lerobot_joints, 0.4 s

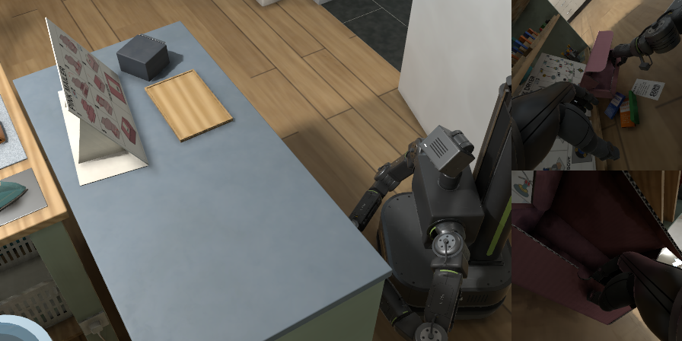R joints 15 28 -57 103 -49 -65 89, 515 -113 95, 62 -8 -78, 76 -15 63, 0, tips 12 34 104, 23 42 104, 5 46 106, -9 35 47, -18 34 43. L joints 64 73 -71 139 67 -56 23, 390 168 262, 0 0 -100, -70 71 0, 69, tips 13 2 105, 18 -80 105, 3 -80 106, -11 -81 102, -23 -81 89. Torso joints 21. Base. Camera 598 1286 2089, 4 -66 -75, -100 -1 -5
{"right_j1.pos": 14.7, "right_j2.pos": 27.6, "right_j3.pos": -57.5, "right_j4.pos": 102.7, "right_j5.pos": -48.6, "right_j6.pos": -65.5, "right_j7.pos": 88.7, "right_grip.pos": 0, "right_thumb_x.pos": 12.5, "right_thumb_y.pos": 34.2, "right_thumb_z.pos": 103.7, "right_index_x.pos": 22.9, "right_index_y.pos": 41.9, "right_index_z.pos": 104.3, "right_middle_x.pos": 5.2, "right_middle_y.pos": 45.6, "right_middle_z.pos": 105.8, "right_ring_x.pos": -8.6, "right_ring_y.pos": 35.3, "right_ring_z.pos": 47.2, "right_little_x.pos": -18.2, "right_little_y.pos": 34.5, "right_little_z.pos": 42.7, "left_j1.pos": 63.7, "left_j2.pos": 72.9, "left_j3.pos": -71.4, "left_j4.pos": 138.6, "left_j5.pos": 66.6, "left_j6.pos": -56.5, "left_j7.pos": 23.1, "left_grip.pos": 86, "left_thumb_x.pos": 12.6, "left_thumb_y.pos": 1.7, "left_thumb_z.pos": 104.9, "left_index_x.pos": 17.6, "left_index_y.pos": -80.0, "left_index_z.pos": 105.5, "left_middle_x.pos": 2.9, "left_middle_y.pos": -79.9, "left_middle_z.pos": 105.8, "left_ring_x.pos": -10.7, "left_ring_y.pos": -81.2, "left_ring_z.pos": 102.5, "left_little_x.pos": -23.2, "left_little_y.pos": -81.4, "left_little_z.pos": 89.2, "t1.pos": 21.4, "forward.pos": 0.0, "left.pos": 0.0, "turn_left.pos": 0.0}

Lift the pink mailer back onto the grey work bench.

{"right_j1.pos": 14.3, "right_j2.pos": 35.0, "right_j3.pos": -55.8, "right_j4.pos": 108.5, "right_j5.pos": -43.7, "right_j6.pos": -64.1, "right_j7.pos": 88.3, "right_grip.pos": 0, "right_thumb_x.pos": 18.0, "right_thumb_y.pos": 60.4, "right_thumb_z.pos": 89.6, "right_index_x.pos": 16.1, "right_index_y.pos": 30.4, "right_index_z.pos": 98.2, "right_middle_x.pos": 3.3, "right_middle_y.pos": 29.5, "right_middle_z.pos": 95.8, "right_ring_x.pos": -8.8, "right_ring_y.pos": 34.8, "right_ring_z.pos": 47.5, "right_little_x.pos": -17.9, "right_little_y.pos": 34.7, "right_little_z.pos": 42.4, "left_j1.pos": 63.8, "left_j2.pos": 72.9, "left_j3.pos": -71.3, "left_j4.pos": 138.6, "left_j5.pos": 66.7, "left_j6.pos": -56.6, "left_j7.pos": 23.1, "left_grip.pos": 86, "left_thumb_x.pos": 12.6, "left_thumb_y.pos": 1.6, "left_thumb_z.pos": 105.0, "left_index_x.pos": 17.5, "left_index_y.pos": -80.2, "left_index_z.pos": 105.4, "left_middle_x.pos": 2.9, "left_middle_y.pos": -80.1, "left_middle_z.pos": 105.8, "left_ring_x.pos": -10.7, "left_ring_y.pos": -81.4, "left_ring_z.pos": 102.5, "left_little_x.pos": -23.6, "left_little_y.pos": -81.1, "left_little_z.pos": 89.1, "t1.pos": 21.0, "forward.pos": 0.0, "left.pos": 0.0, "turn_left.pos": 0.0}
